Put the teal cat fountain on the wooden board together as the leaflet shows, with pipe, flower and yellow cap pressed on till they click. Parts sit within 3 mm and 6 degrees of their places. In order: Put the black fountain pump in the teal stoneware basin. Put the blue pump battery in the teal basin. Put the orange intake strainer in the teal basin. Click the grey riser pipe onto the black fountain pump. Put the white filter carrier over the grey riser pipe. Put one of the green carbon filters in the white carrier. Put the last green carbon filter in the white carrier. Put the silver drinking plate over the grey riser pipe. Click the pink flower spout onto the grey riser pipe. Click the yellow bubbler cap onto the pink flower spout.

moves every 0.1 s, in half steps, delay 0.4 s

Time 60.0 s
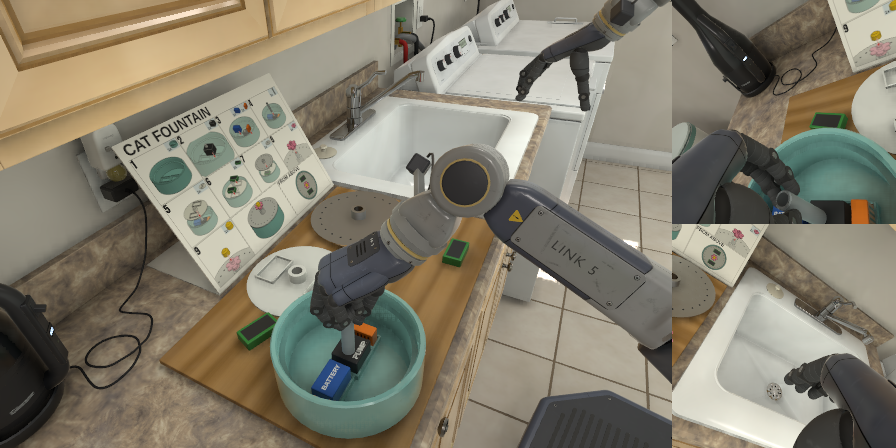C535 R600574450500600500423500564096t515488623i521606624m504606625r487607622l472604602e666523497 L498601343494600501600506502008t515463624i524439625m506442625r490457556l478458551e582583295

L503518500
L503508500
L501498502
L501492502
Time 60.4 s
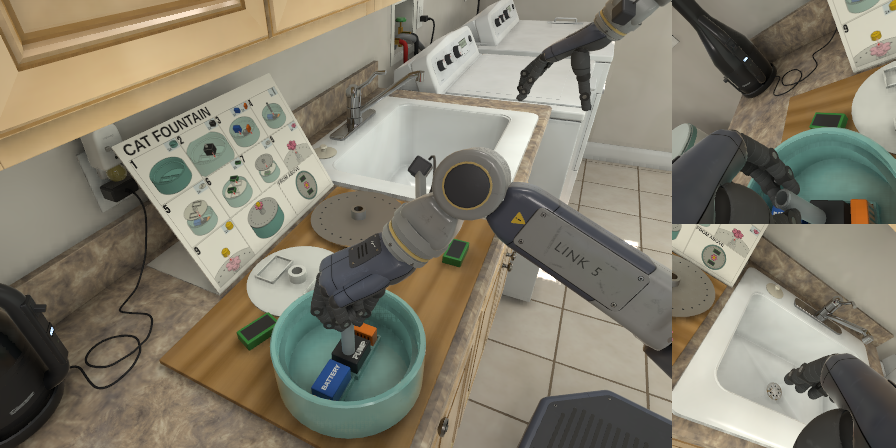C535 R601574450500600500423500564096t515488623i521606624m504606625r487607622l472604602e666523497 L499602343493600501600507502007t514462624i524439625m506442624r490457556l478458551e583583295

L503488500t504476489i497515494
hold
hold
hold
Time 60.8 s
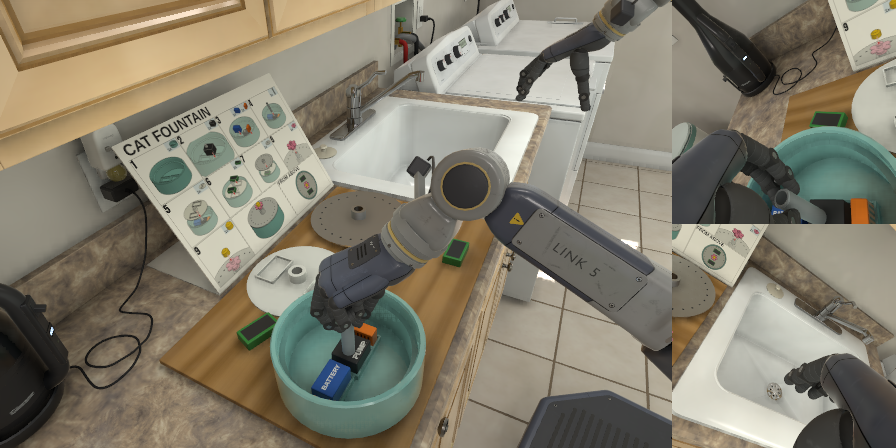C535 R600574450500600500423500564096t515488623i521606624m504606625r487607622l472604602e666523497 L498602343494600500600506502007t514462624i524439625m506442625r490457556l478458551e582582295

L503496500
hold
hold
hold
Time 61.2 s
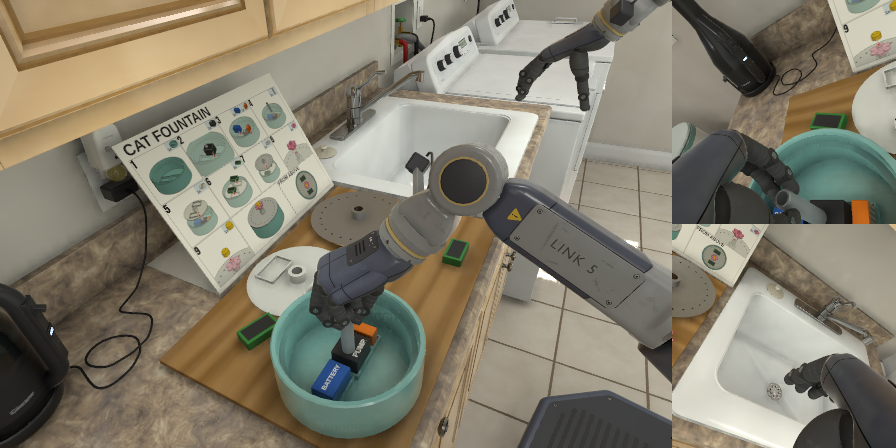C535 R600574450500600500423500564096t515488623i521606624m504606625r487607622l472604602e666523497 L498601343495600501600505502008t514462623i523439625m506442625r490457556l478458551e582582295

L503496500
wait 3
L504500499
L504504499501500502500t503481493i498512496m500509496
L504504499t501494498i499504499m500503499
L503502500t500501500i500499500m500499500
L503500500t500502500i500498500m500498500
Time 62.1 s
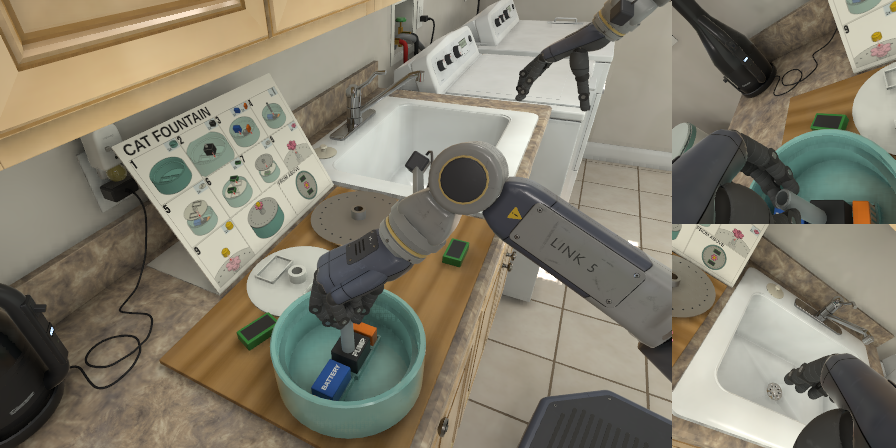C535 R600574450500600500423500564096t515488623i521606624m504606625r487607622l472604602e666523497 L498601343495600501600505502008t514462623i523439625m506442625r490457556l478458551e582582295

Lt500502500i500497500m500496500
Lt500503500i500496500m500496500
Lt500506500i500495500m500494500r500502504l500502504
Li500498500m500496500r500501503l500501503
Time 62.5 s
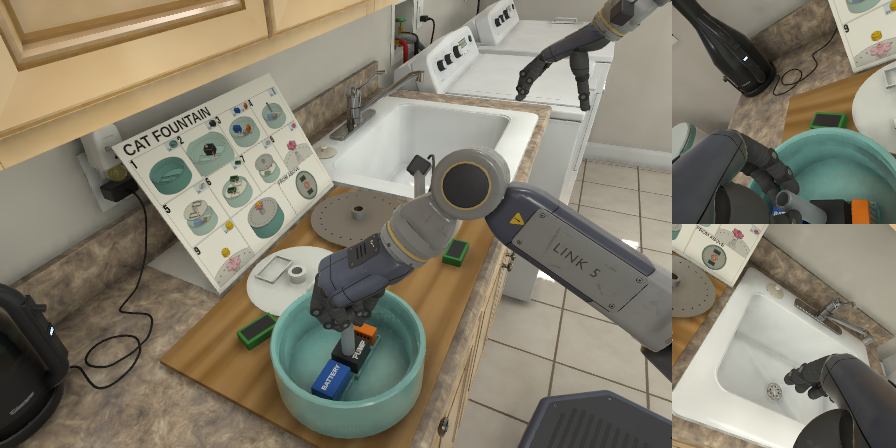C535 R600574450500600500423500564096t515488623i521606624m504606625r487607622l472604602e666523497 L498602343494600501600506502011t514465624i524437625m506441625r490457556l478458551e583583295

L503496500t501504500i500501500r500502506l501502506
L503482500r500501504l501501503
L501470507t500506500i500497500m501496500r500500504l500500503
L489474534500496500500t500511500i500490500m501490500r500500502l500500502
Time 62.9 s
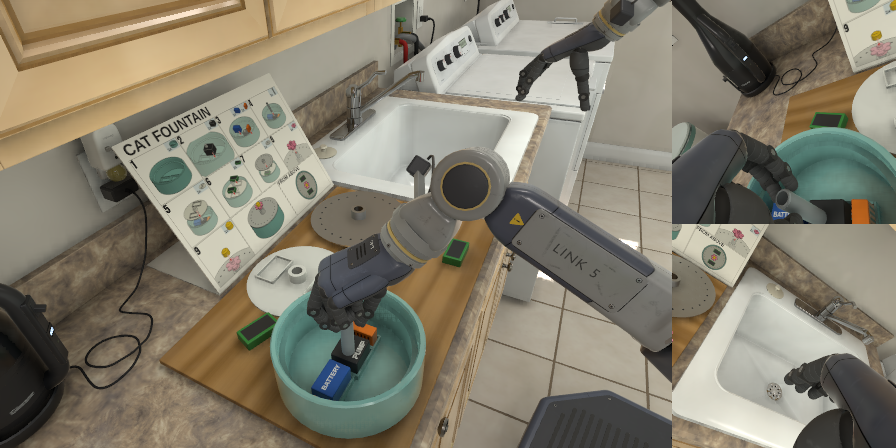C535 R600574450500600500423500564096t515488623i521606624m504606625r487607622l472604602e666523497 L498602343494600501600506502019t514468624i524433625m506436625r490457557l478459551e583583295

L473488562499490498500r500500502e437474537
L463506583499486496500r500500502l500500502e427474553
L460520588500486497500r500500502e430484566
L461528590499486498500r500501501l501500501e438490573
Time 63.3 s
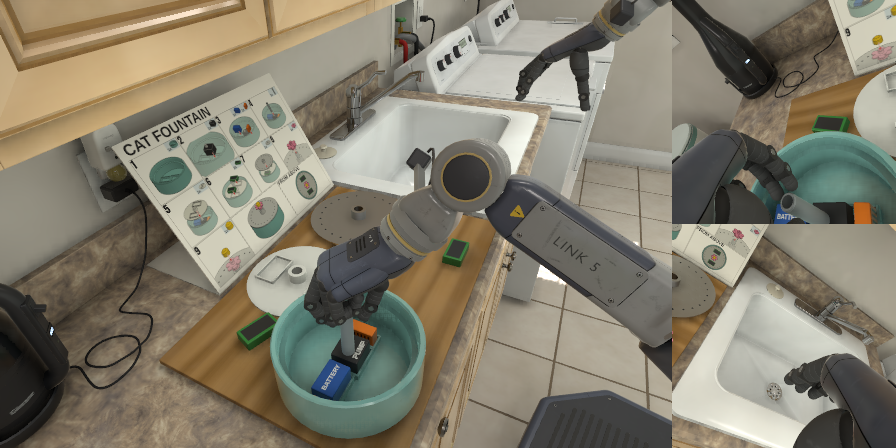C535 R600574450500600500423500564096t515488623i521606624m504606625r487607622l472604602e666523497 L498599344494600501600506501025t515473624i524433625m506433625r490459563l478460557e581581295

L463532588499486498500r500501501e444492580
L463536588500486497500e449490584
L463540585502486499500
L465542579500488500500
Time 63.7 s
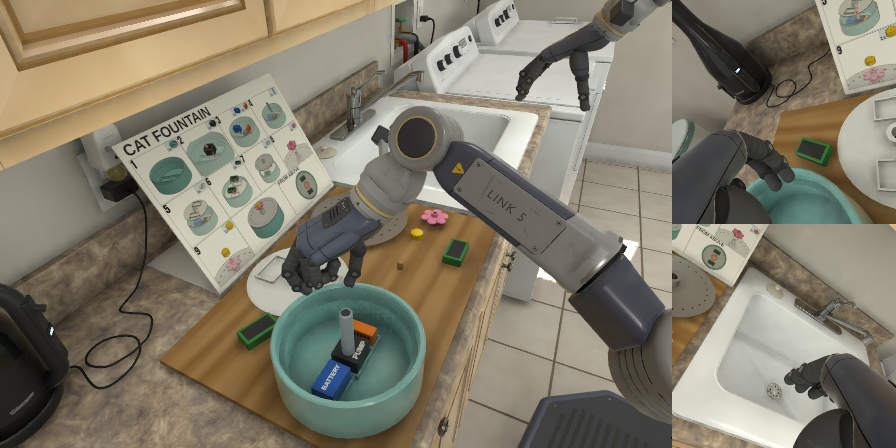C535 R600574450500600500423500564096t515488623i521606624m504606625r487607622l472604602e666523497 L490600360497600501599503511044t515482624i524424625m507424625r490459565l478460559e567577306

L469544570500490500500
L479540550500492500500
L490530529500496500500
L499516511
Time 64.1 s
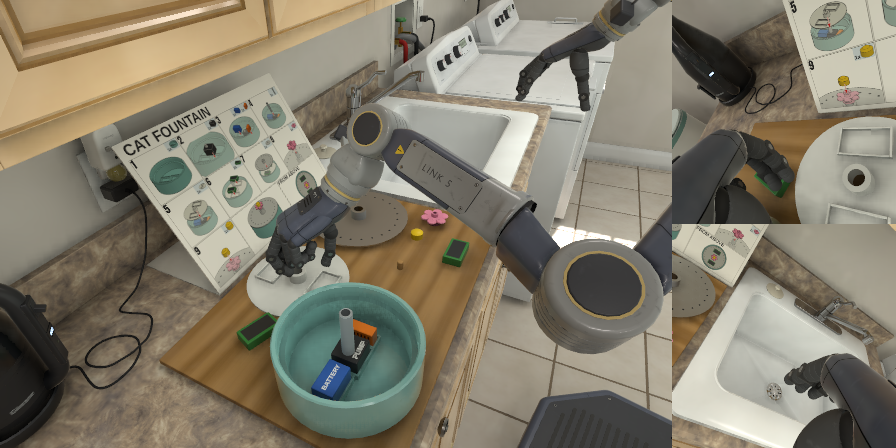C535 R600574450500600500423500564096t515488623i521606624m504606625r487607622l472604602e666523497 L481608379499600500598501521044t515483624i524424625m507424625r490460566l479460559e556575324

hold
L502498499
hold
L503500500
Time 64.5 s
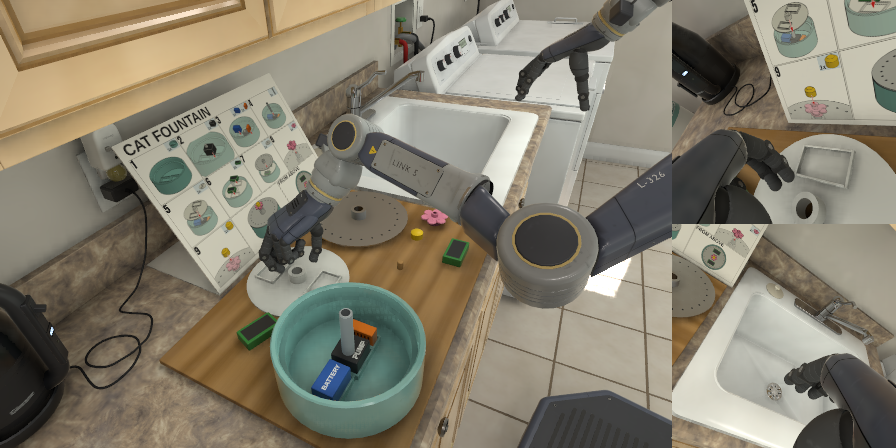C535 R600574450500600500423500564096t515488623i521606624m504606625r487607622l472604602e666523497 L476617391500600499596500527044t515483624i524424625m507424625r490460566l479460559e552575337

L503508500
L502516499
L502520499t500495500i500503500m500502500r500500499
L503518498t500497500m500503500r500499500
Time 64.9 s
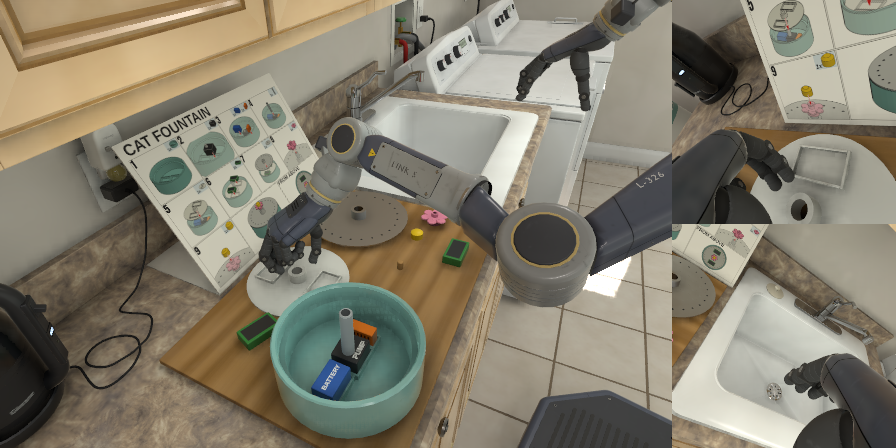C535 R600574450500600500423500564096t515488623i521606624m504606625r487607622l472604602e666523497 L476618392500600500596500527044t515483624i524424625m507424625r490460566l479460559e552575338

L503512498t500490500i500511500m500511500
L502504499t500490500i500512500m500511500
L503500500t500497500i500502500m500501500
Lt501489497i499503498m499502498r500500498l500500498
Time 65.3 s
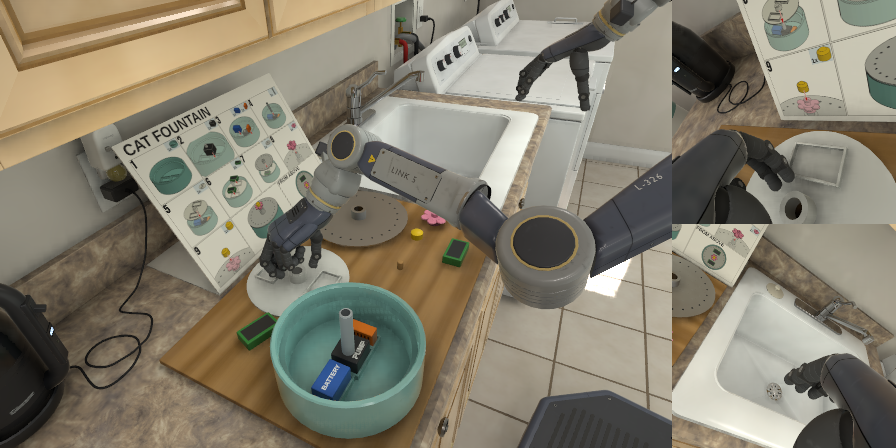C535 R600574450500600500423500564096t515488623i521606624m504606625r487607622l472604602e666523497 L476621392500600500596500527043t515482624i524424625m507424625r490460566l479460559e553577338

Lt502478493i498509496m499507496r500500497
Lt503475492i498513496m499511496r500500497l500500497
Lt503478492r500500497
L503490500t503476492i498515496m500512496r500500497l501499498e496490501
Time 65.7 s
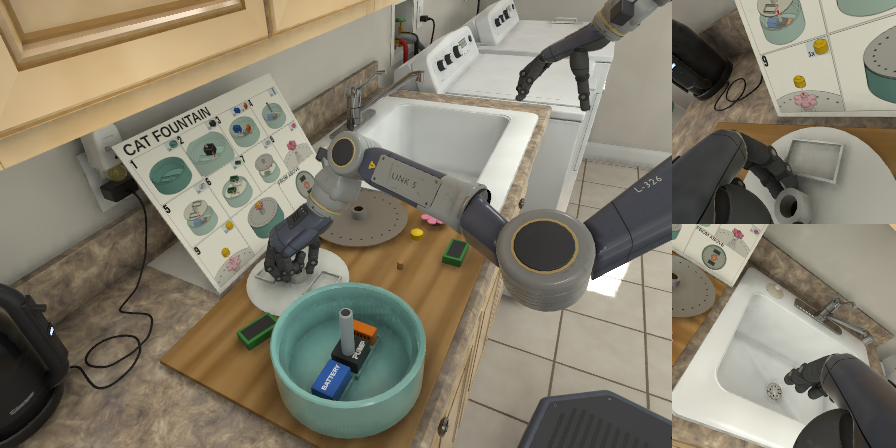C535 R600574450500600500423500564096t515488623i521606624m504606625r487607622l472604602e666523497 L476623391500600500596500527027t515475624i524433626m507433625r490459566l479460559e553577338

L503480500r500500497l501499498
L502466499r500500497l500499498
L503450498
L504428499t502476491r500499497l500500498
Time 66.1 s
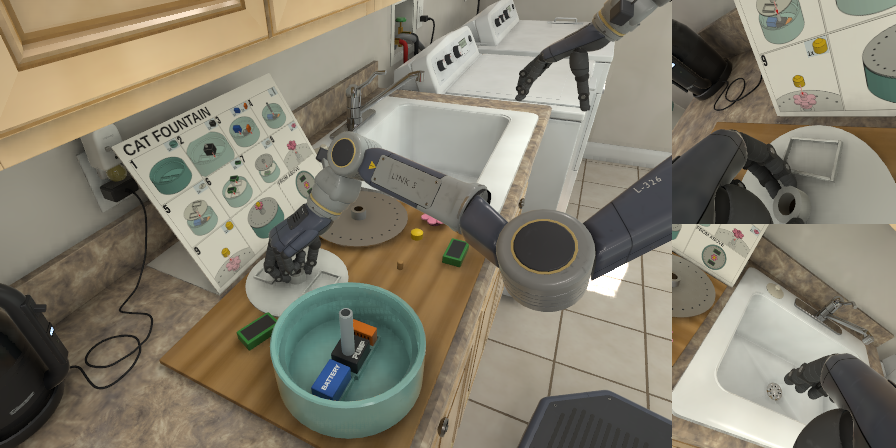C535 R600574450500600500423500564096t515488623i521606624m504606625r487607622l472604602e666523497 L476623391500600500596500527024t515471623i523433625m505433624r490459563l479460556e553577338

L508412494e486462496
L516410475l500499498e490462477
L525420452r499499498e499472457
L532436431
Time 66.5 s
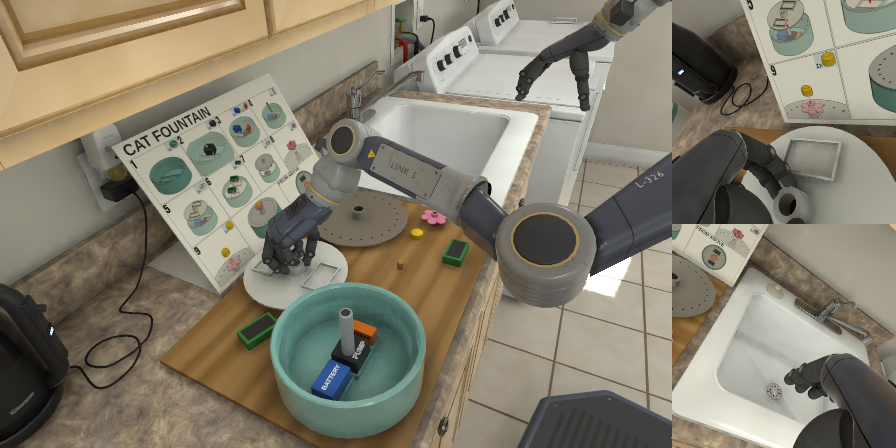C535 R600574450500600500423500564096t515488623i521606624m504606625r487607622l472604602e666523497 L476615391500600500596500527024t515472624i523433625m506433624r490459559l479459554e551573337

L538450419
L541464414
L544474411e534508430
L546482410e541510429
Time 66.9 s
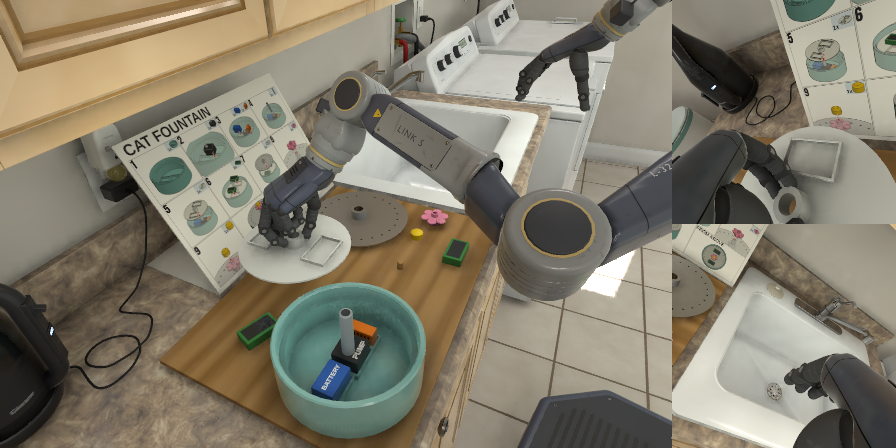C535 R600574450500600500423500564096t515488623i521606624m504606625r487607622l472604602e666523497 L478598386500600500596500527023t515471623i523433625m506433624r490458557l478458552e551567331

L546490410e546514433
L543498412
L537506422
L528512445
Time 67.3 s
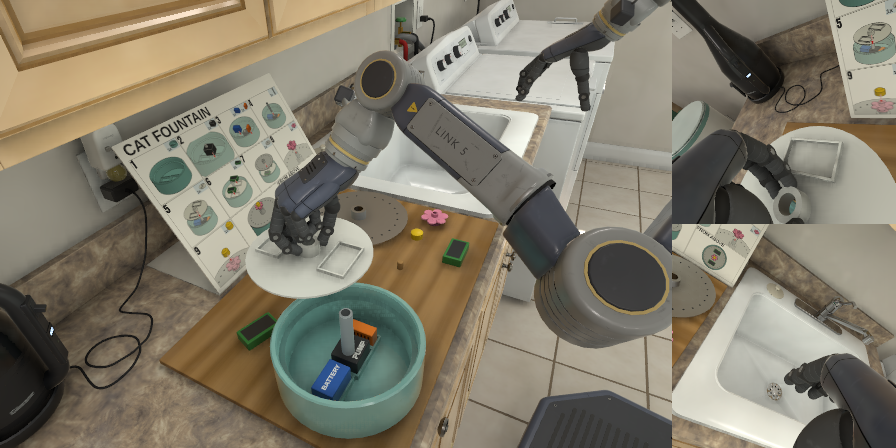C535 R600574450500600500423500564096t515488623i521606624m504606625r487607622l472604602e666523497 L487590367499600500596501527023t515471623i523433625m506433624r490458556l478458551e557569316

L518516468500498500500
L510510487
L505502496
hold
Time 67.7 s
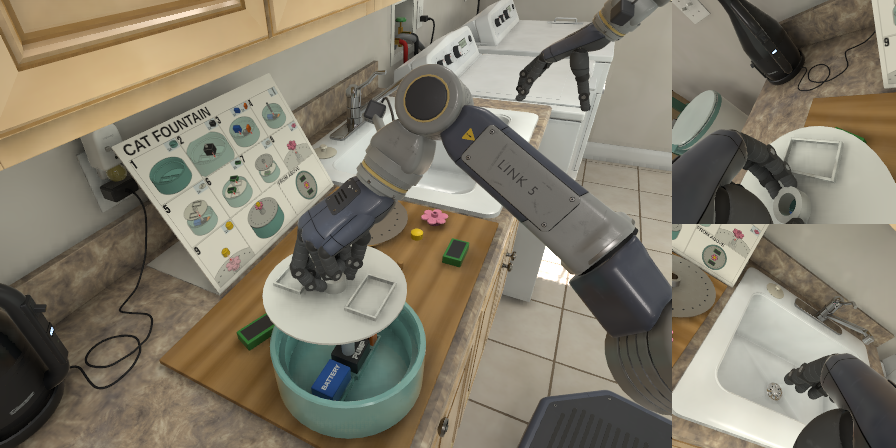C535 R600574450500600500423500564096t515488623i521606624m504606625r487607622l472604602e666523497 L495590348500600500596500527023t515471623i523433625m506433624r490458556l478458551e568573302

hold
L504500499500502500500
L507504499500504500500
L507506499
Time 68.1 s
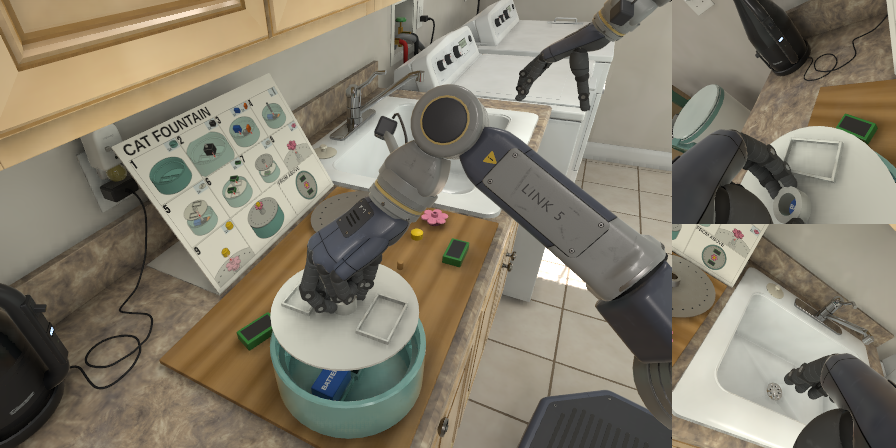C535 R600574450500600500423500564096t515488623i521606624m504606625r487607622l472604602e666523497 L497592344500600500596500528023t515471623i523433625m506433624r490458556l478458551e572576300

L503506500
L503506500
L503508500
L503512500t501476492r500499500l500500499
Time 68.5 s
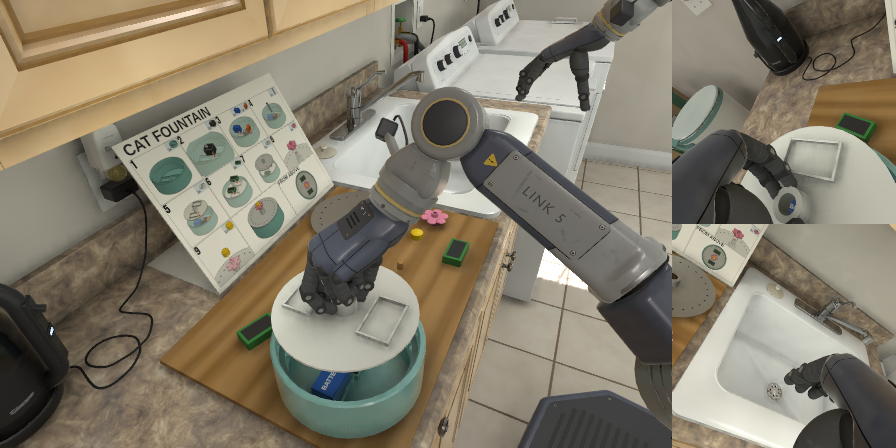C535 R600574450500600500423500564096t515488623i521606624m504606625r487607622l472604602e666523497 L498593344500600500596500526023t515471623i523433625m506433624r490458556l478458551e573577299

L503514500e506504498
L504508499501500502500
hold
hold
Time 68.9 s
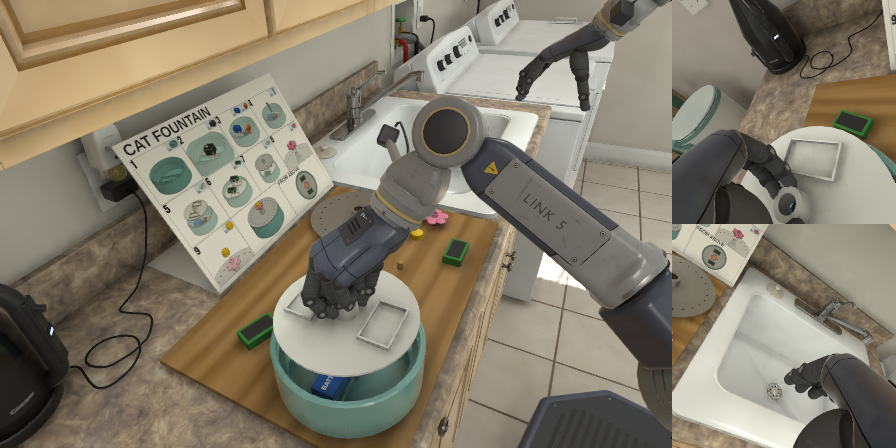C535 R600574450500600500423500564096t515488623i521606624m504606625r487607622l472604602e666523497 L498595344500600500597500526023t515471623i523433625m506433624r490458556l478458551e573578300

hold
L501508502500496500500
L501518502500494500500
L502526503500496500500
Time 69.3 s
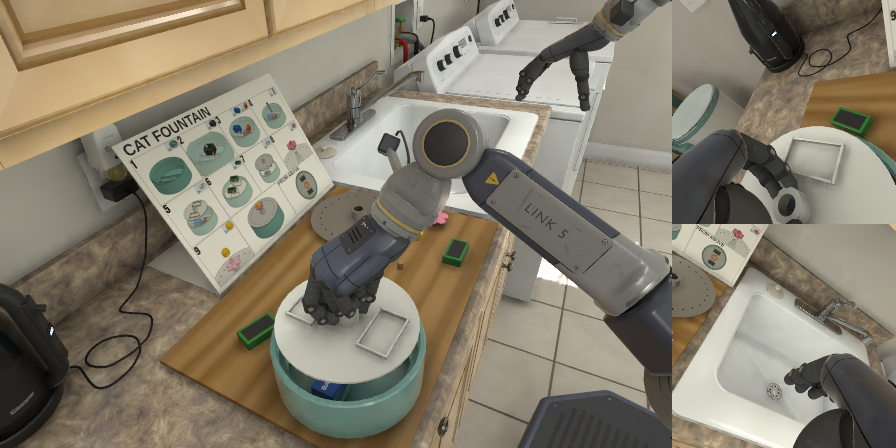C535 R600574450500600500423500564096t515488623i521606624m504606625r487607622l472604602e666523497 L498597344499600501597500526024t513472624i523434625m506433624r490457556l478458551e575579299

L503530500500498500500
L503530500
L503524500t504475491m500511496
L504522499
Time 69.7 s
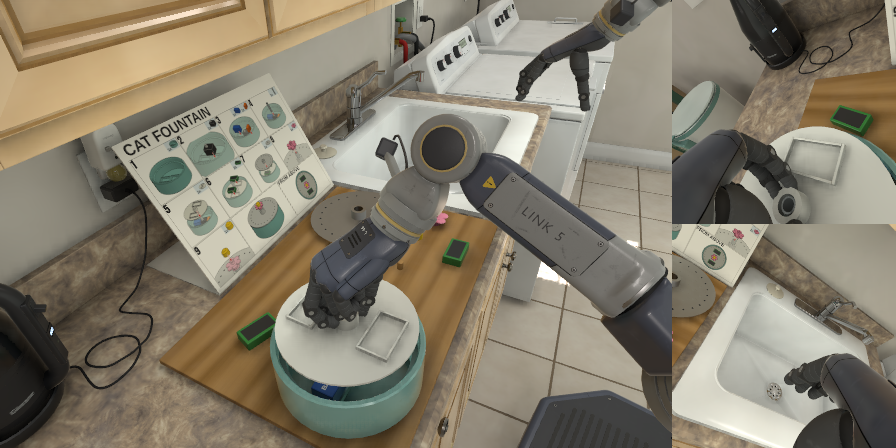C535 R600574450500600500423500564096t515488623i521606624m504606625r487607622l472604602e666523497 L498600344500600501596500528024t513472624i523434625m506433624r490457556l478458551e575581300

L504520499e506506498
L503516500
L502510499
L503506500
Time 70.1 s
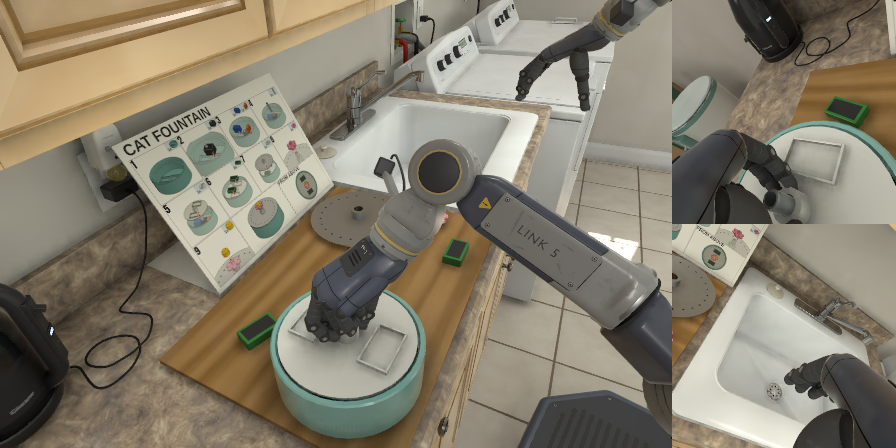C535 R600574450500600500423500564096t515488623i521606624m504606625r487607622l472604602e666523497 L498606344500600501596500529024t513472624i523434625m506433624r490457556l478458551e577584301

hold
hold
L503498500t502487496i499507498m500506498
L503496500t500501500i500501500m500501500
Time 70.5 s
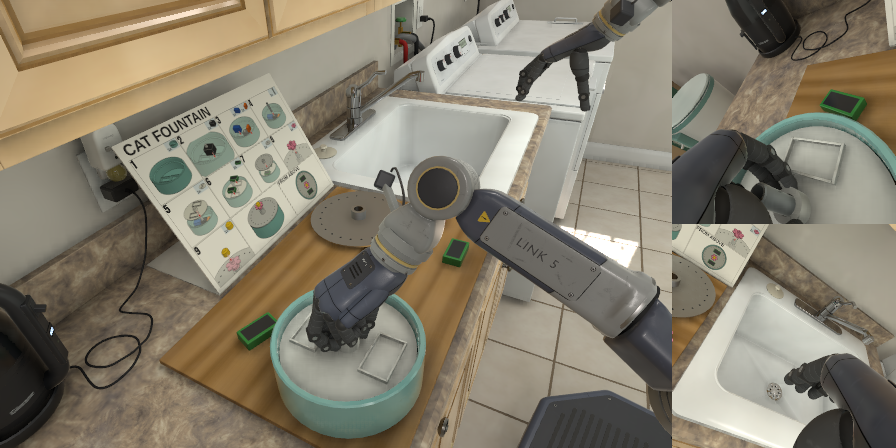C535 R600574450500600500423500564096t515488623i521606624m504606625r487607622l472604602e666523497 L498611344500600501596500529023t514472624i523434625m506433624r490457556l478458551e579585300

Lt500501500i500499500m500499500
Lt500502500i500497500m500497500
Lt500502500i500496500m500496500
Lt500506500i500495500m500494500r500501502l500501501
L503498500t501505500m500496500r500500504l501503503
L503496500r500501503l500501504
L501482502r500502506l501501503
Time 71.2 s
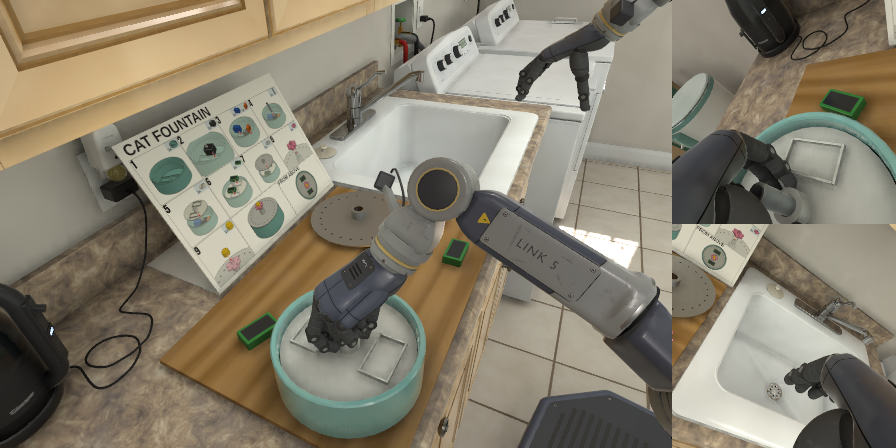C535 R600574450500600500423500564096t515488623i521606624m504606625r487607622l472604602e666523497 L498610344500600501596500529029t513475624i524431625m506431624r490457556l478458551e578585300

L495466504500498500500t501505501i500495500m501496501r500502505l501500505
L470458516500488500500t501513501i500487500m501487501r500501505
L440458530500478500500t501517500i500483500m500483500r500500502l500500504e425452544
L418470542500470500500t500513500r500500502l500500502e414446566
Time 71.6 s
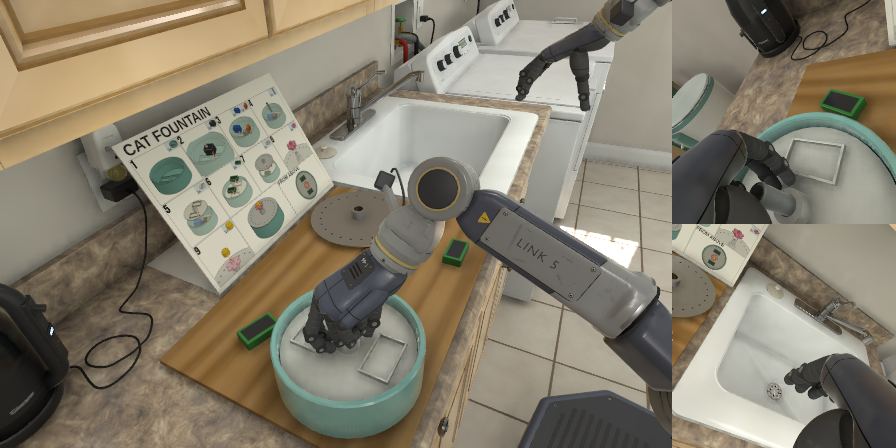C535 R600574450500600500423500564096t515488623i521606624m504606625r487607622l472604602e666523497 L498610344500600501596500529038t514480624i524427625m506426625r490458560l478460554e578585300

L409484547498466501500m500494500r500500501e418450583
L408506548498466501500e429460597
L412528544498470501500e444468603
L432554533498476501500e463482591
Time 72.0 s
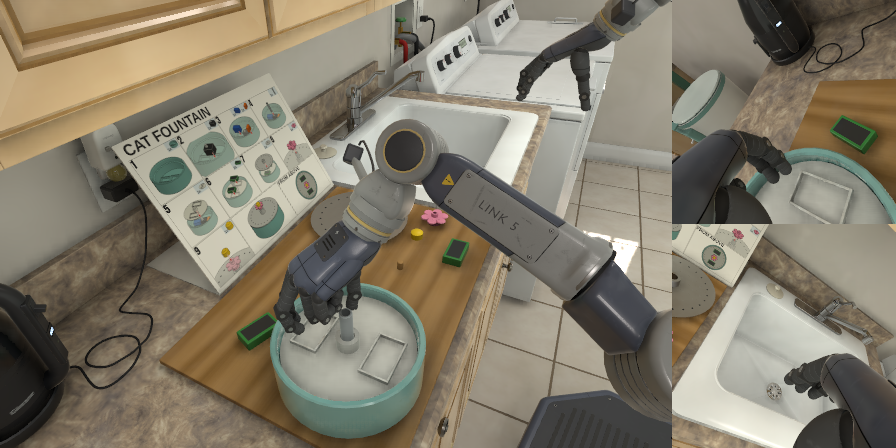C535 R600574450500600500423500564096t515488623i521606624m504606625r487607622l472604602e666523497 L488602348500600501592499540067t515494624i524412625m506412625r490460565l478461559e569579305

L455572523500482503500
L476568511500490503500
L492550503500496503500
L500526497
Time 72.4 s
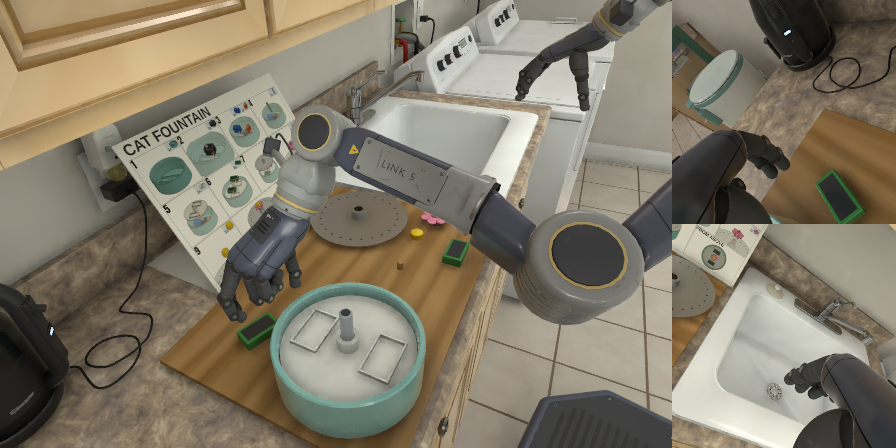C535 R600574450500600500423500564096t515488623i521606624m504606625r487607622l472604602e666523497 L468606359501600500580499560075t515498625i524409625m506408625r490460566l478461560e553569326

L503508498
hold
hold
L503506500
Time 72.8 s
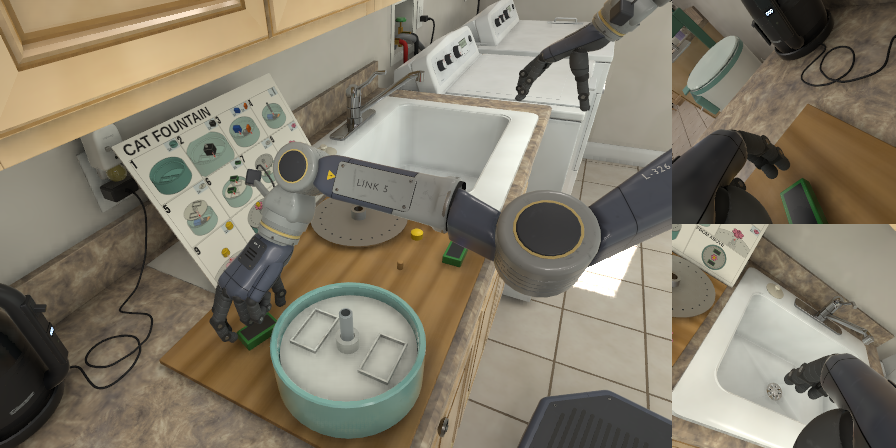C535 R600574450500600500423500564096t515488623i521606624m504606625r487607622l472604602e666523497 L463618361500600500575500566075t515498625i524409625m506408625r490460566l478461560e551570336

L503514500t500498500i500502500m500502500
L504516499t500495500i500503500m500503499r500500499
L503512500t500498500i500504500m500503500r501500500
L503508500t500491500i500511500m500510500r500500501
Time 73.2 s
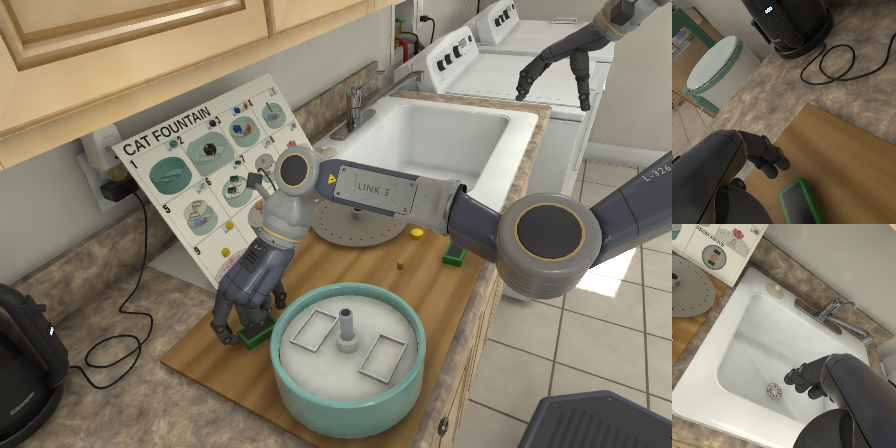C535 R600574450500600500423500564096t515488623i521606624m504606625r487607622l472604602e666523497 L462620361500600500575500566075t515498625i524409625m506408625r490460566l478461560e551571337

L503504500t500489500i500511500m500512500r500500501
Li500505500m500505500
Lt500501500i500501500
Lt501492500i500504500m500503500r500500498l500500499
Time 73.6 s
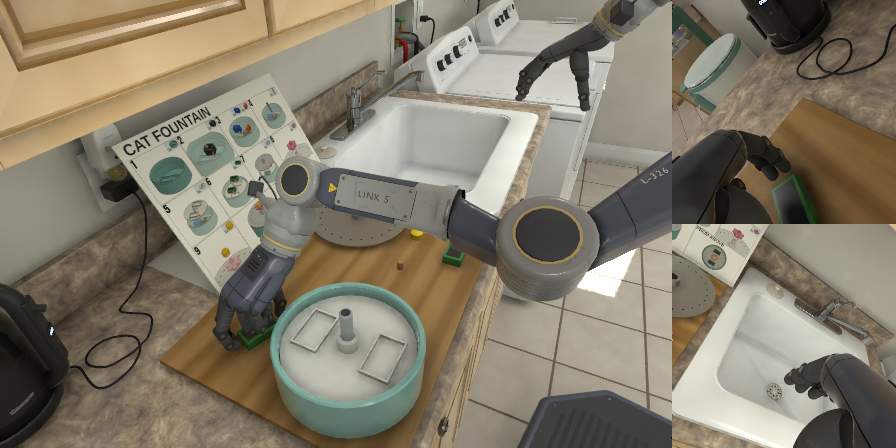C535 R600574450500600500423500564096t515488623i521606624m504606625r487607622l472604602e666523497 L462623361500600500575500566068t515495625i524413625m506412625r490460566l479461560e551572337

Lt501484498i499509499m500508498r500500497l500500497
Lt501478497i499511499m500511498r500500497l501500497
L504488499r500500497
L504474499t501477497i499513499m499512498r500500497l501499498
L506454498500498500500r500500497l501500498
L512436496r500500497l500500498
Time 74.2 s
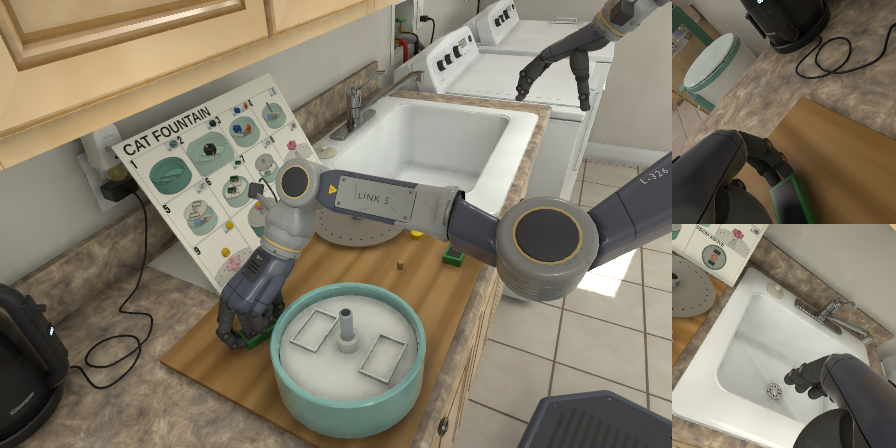C535 R600574450500600500423500564096t515488623i521606624m504606625r487607622l472604602e666523497 L462623361500600500575500566056t515489625i524419625m507419625r490460564l478461558e551573337

L523416490500496500500r500500497l500500498e494470477
L538406483500494500500e497470467
L553406476500490500500r500499498l500499498e503478462
L565416469500486500500e508484458
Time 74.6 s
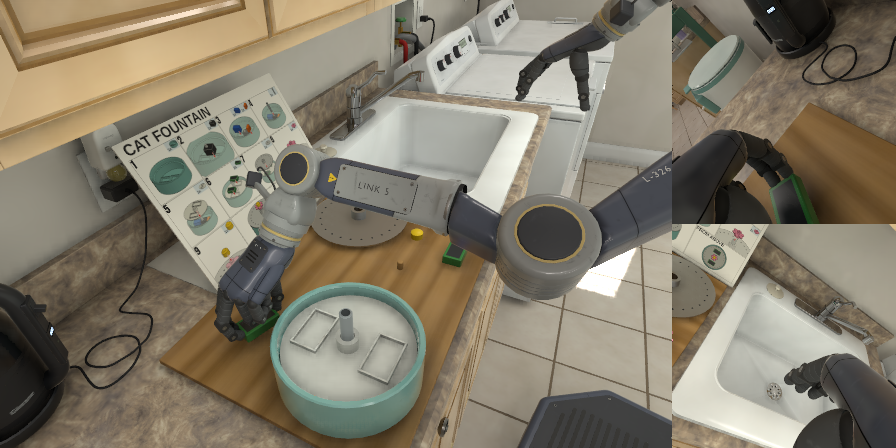C535 R600574450500600500423500564096t515488623i521606624m504606625r487607622l472604602e666523497 L463616360500600500575500566055t515489625i524420626m506420625r490460561l479460555e551571336

L577432462499484498500e512492454
L586446457500482497500r499499499l500499499e518502452
L592464455500480497500e524512453
L595482453499480498500e531502440
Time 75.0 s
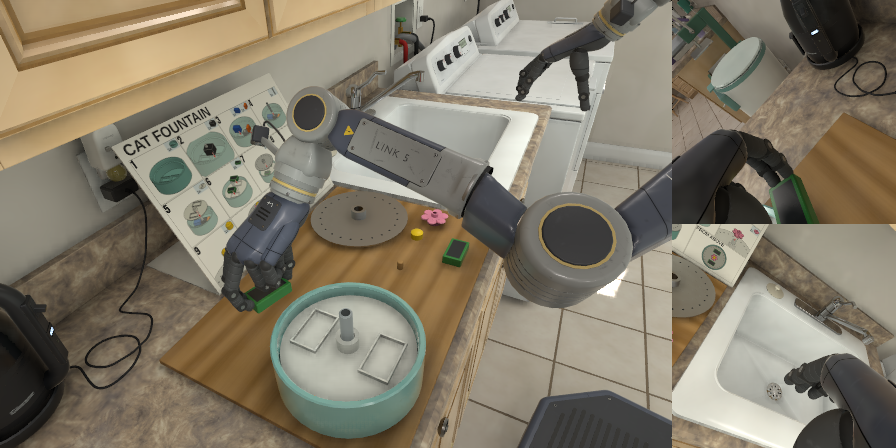C535 R600574450500600500423500564096t515488623i521606624m504606625r487607622l472604602e666523497 L471597356499600500571501571055t515489625i524420626m506420625r490459558l479459552e551566329

L594510454500480500500i499512498r500499499e537476422
L588538456500482497500e542466421
L569564465500486497500e540478438
L549578479500490497500e530484458
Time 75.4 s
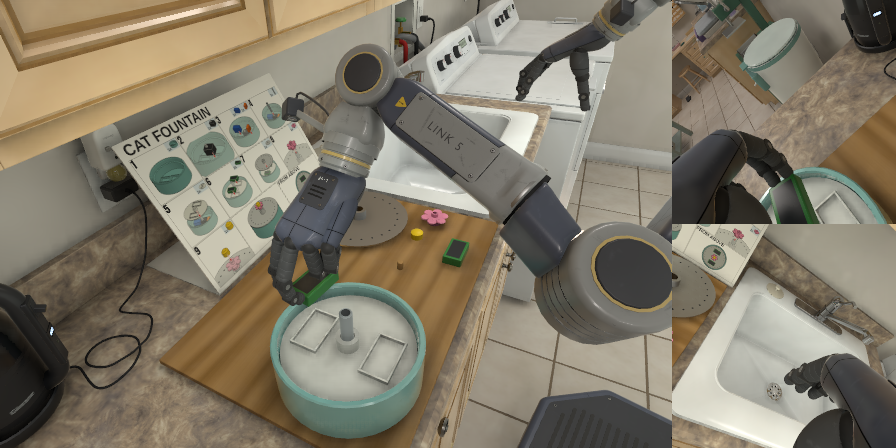C535 R600574450500600500423500564096t515488623i521606624m504606625r487607622l472604602e666523497 L490587347499600500560501580055t515489625i524420626m506420625r490459557l478458551e555567317

L527570489e517486476
L512548496e505486491
L507522499e502492496
L506504501e498498501
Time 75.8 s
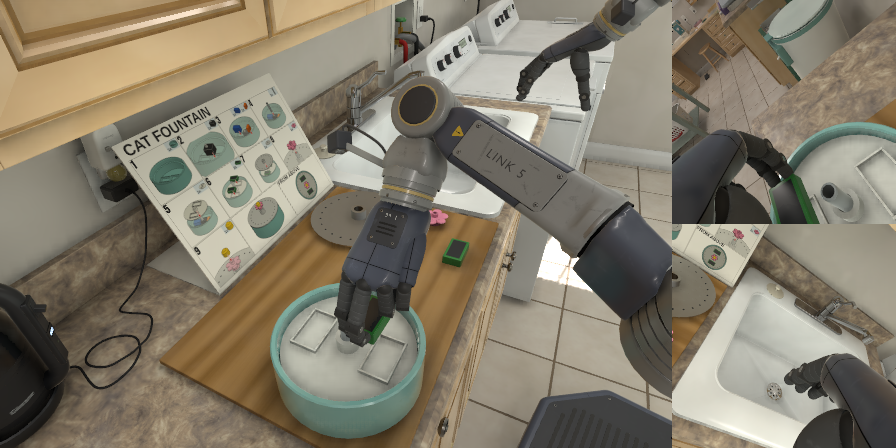C535 R600574450500600500423500564096t515488623i521606624m504606625r487607622l472604602e666523497 L506597338499600500551501586055t515489625i524420625m506420625r490458556l478458551e564562301

Le498500501
hold
L502498499
L502502499501498502500
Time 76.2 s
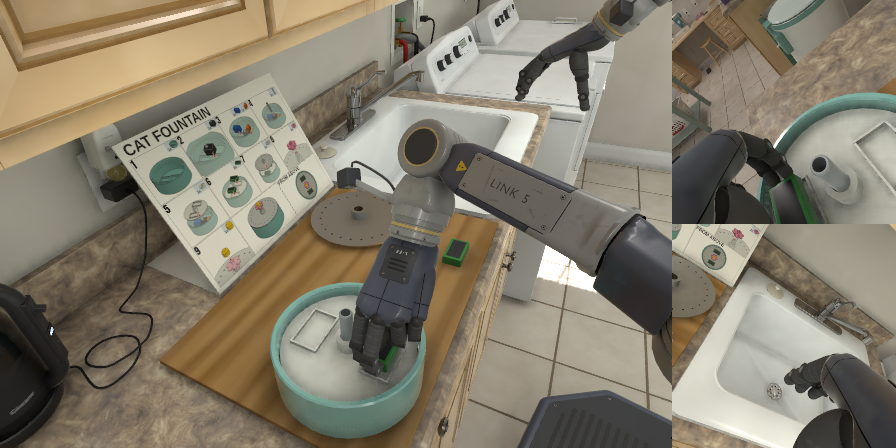C535 R600574450500600500423500564096t515488623i521606624m504606625r487607622l472604602e666523497 L509606337500600500549500587055t515489625i523420625m506420625r490458556l478458551e567560297

L500506497502496503500
L502506499
L503504500
L503504500
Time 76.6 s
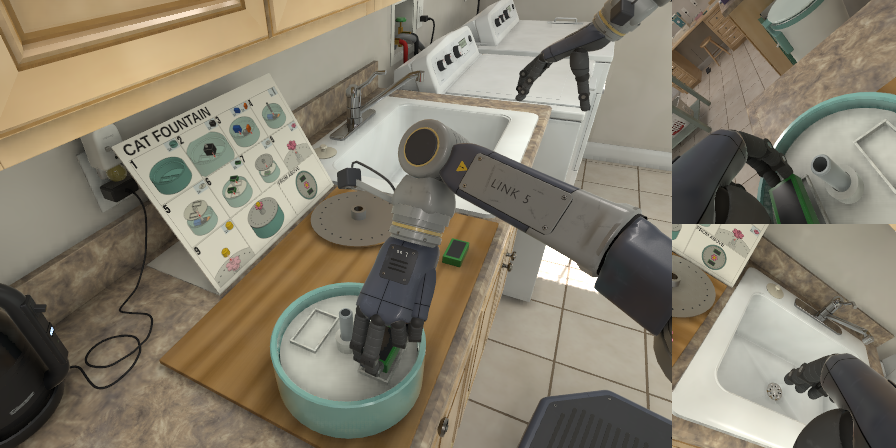C535 R600574450500600500423500564096t515488623i521606624m504606625r487607622l472604602e666523497 L509606337500600500549500587055t515489625i523420625m506420625r490458556l478458551e567560297

L503506500
L503508500
L503508500
L502504499
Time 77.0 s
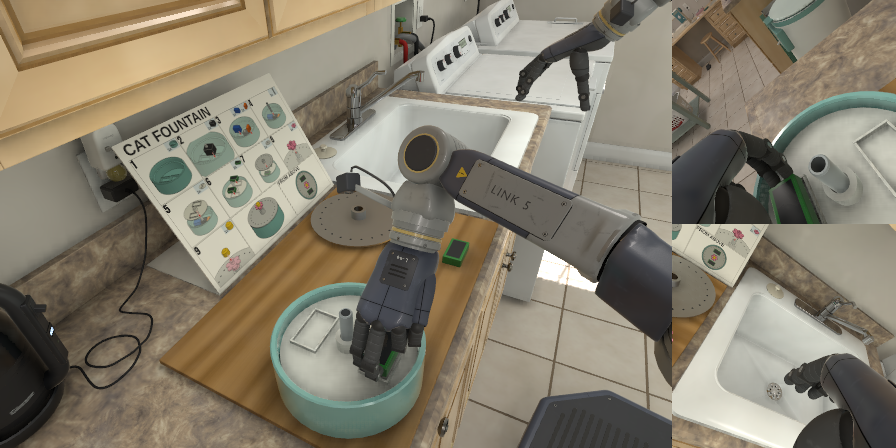C535 R600574450500600500423500564096t515488623i521606624m504606625r487607622l472604602e666523497 L508608337499600501548500588055t515489625i523420625m506420625r490458556l478458551e568561297

hold
hold
L503500500
hold
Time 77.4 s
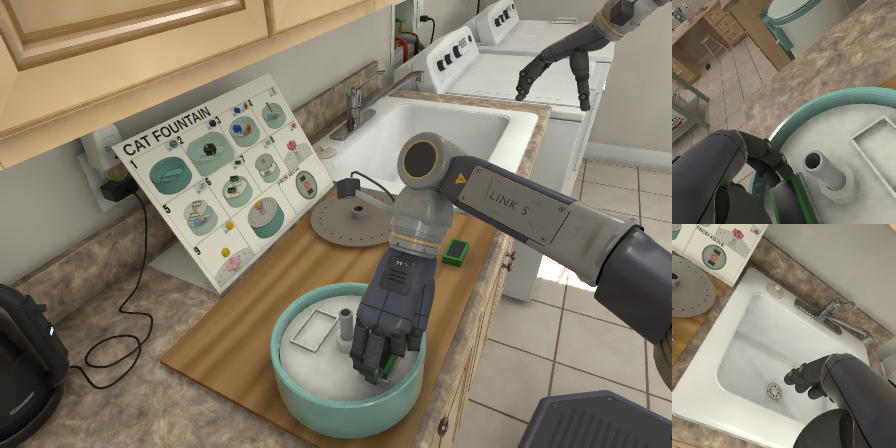C535 R600574450500600500423500564096t515488623i521606624m504606625r487607622l472604602e666523497 L508610337499600501548500588055t515489625i523420625m506420625r490458556l478458551e568562297

hold
L503502500
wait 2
L503500500t501488499i500506500m500506499
Lt500501500i500501500m500501500
Lt500501500i500499500m500499500
Lt500502500i500497500m500497500
Lt500503500i500496500m500496500
Lt500505500i500493500m500493500r500501502l500501501
Lt500503500i500495500r500503503l500502504
Lt501501500m500497500r500501506l500501503
